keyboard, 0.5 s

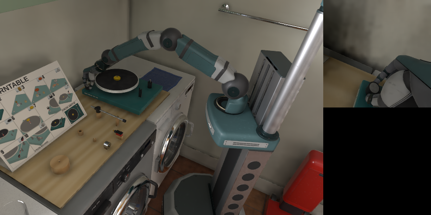R -342 754 1143, -15 97 -19, -77 0 64, 13, tips 15 27 124, 15 67 125, 7 44 71. Base. Camera 1678, 6 60 80, 100 -9 0

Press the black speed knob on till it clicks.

> d1 r3 x4
